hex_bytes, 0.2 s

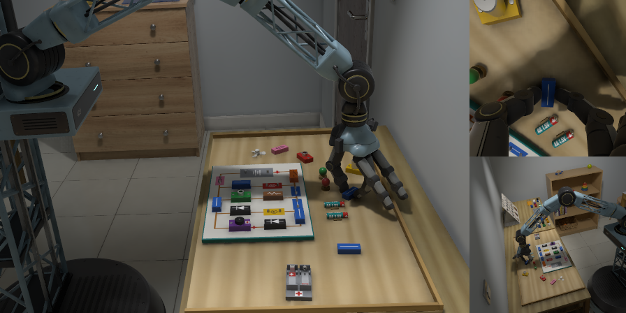R 254 674 1188, 0 100 0, 69 0 -72, 18, tips 0 -21 176, 30 124 157, 0 20 178, -30 125 157. Base. Camera 708, -2 43 90, 100 6 0

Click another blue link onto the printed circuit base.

800800800800800800FE78008677DA8007C083380076E7BF8007C0833800800800
